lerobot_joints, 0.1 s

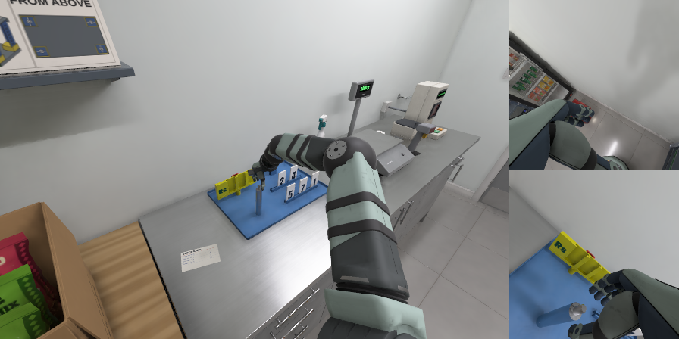R joints 136 51 9 67 28 -16 -43, 562 -571 1076, -1 0 -100, 91 -40 -1, 48, tips 13 9 105, 18 70 106, 3 69 105, -10 70 102. L joints 161 -12 -77 80 62 -95 22, 201 475 1459, 36 5 -93, 83 -47 30, 81, tips 13 10 103, 18 -89 104, 3 -89 105, -11 -90 102. Torso joints 821. Base. Head -47 33. Camera 115 -67 1575, 57 -61 -54, -73 -68 0
{"right_j1.pos": 135.5, "right_j2.pos": 51.3, "right_j3.pos": 9.5, "right_j4.pos": 67.2, "right_j5.pos": 28.3, "right_j6.pos": -16.3, "right_j7.pos": -43.2, "right_grip.pos": 60, "right_thumb_x.pos": 12.6, "right_thumb_y.pos": 8.7, "right_thumb_z.pos": 104.8, "right_index_x.pos": 17.6, "right_index_y.pos": 70.0, "right_index_z.pos": 105.6, "right_middle_x.pos": 3.5, "right_middle_y.pos": 69.4, "right_middle_z.pos": 105.4, "right_ring_x.pos": -10.4, "right_ring_y.pos": 69.7, "right_ring_z.pos": 102.2, "left_j1.pos": 160.8, "left_j2.pos": -12.3, "left_j3.pos": -76.7, "left_j4.pos": 80.0, "left_j5.pos": 61.9, "left_j6.pos": -94.9, "left_j7.pos": 22.2, "left_grip.pos": 100, "left_thumb_x.pos": 12.6, "left_thumb_y.pos": 10.3, "left_thumb_z.pos": 103.3, "left_index_x.pos": 17.8, "left_index_y.pos": -89.0, "left_index_z.pos": 104.3, "left_middle_x.pos": 3.3, "left_middle_y.pos": -89.5, "left_middle_z.pos": 105.3, "left_ring_x.pos": -10.6, "left_ring_y.pos": -90.1, "left_ring_z.pos": 102.1, "t1.pos": 821.3, "forward.pos": 0.0, "left.pos": 0.0, "turn_left.pos": 0.0, "pan.pos": -46.9, "tilt.pos": 32.8}

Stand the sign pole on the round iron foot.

{"right_j1.pos": 132.8, "right_j2.pos": 51.4, "right_j3.pos": 10.0, "right_j4.pos": 67.2, "right_j5.pos": 26.9, "right_j6.pos": -15.0, "right_j7.pos": -42.5, "right_grip.pos": 51, "right_thumb_x.pos": 12.6, "right_thumb_y.pos": 12.7, "right_thumb_z.pos": 104.8, "right_index_x.pos": 17.6, "right_index_y.pos": 66.0, "right_index_z.pos": 105.6, "right_middle_x.pos": 3.5, "right_middle_y.pos": 64.4, "right_middle_z.pos": 105.4, "right_ring_x.pos": -10.4, "right_ring_y.pos": 64.7, "right_ring_z.pos": 102.2, "left_j1.pos": 160.8, "left_j2.pos": -12.3, "left_j3.pos": -76.7, "left_j4.pos": 80.0, "left_j5.pos": 61.9, "left_j6.pos": -94.9, "left_j7.pos": 22.2, "left_grip.pos": 100, "left_thumb_x.pos": 12.6, "left_thumb_y.pos": 10.3, "left_thumb_z.pos": 103.3, "left_index_x.pos": 17.8, "left_index_y.pos": -89.0, "left_index_z.pos": 104.3, "left_middle_x.pos": 3.3, "left_middle_y.pos": -89.5, "left_middle_z.pos": 105.3, "left_ring_x.pos": -10.6, "left_ring_y.pos": -90.1, "left_ring_z.pos": 102.1, "t1.pos": 821.3, "forward.pos": -0.1, "left.pos": 0.2, "turn_left.pos": 0.0, "pan.pos": -46.9, "tilt.pos": 32.9}
